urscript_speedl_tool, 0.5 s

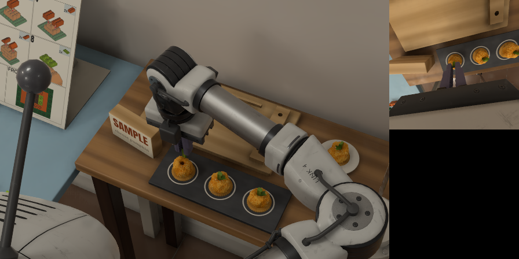R -47 979 717, 4 100 8, 89 0 -45, 7. Camera 1840, -2 79 61, 100 3 0

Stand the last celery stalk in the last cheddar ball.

speedl(in_tool([-0.019, -0.001, 0.010, 0.00, 0.00, 0.00]), a=5)
rq_move(243)
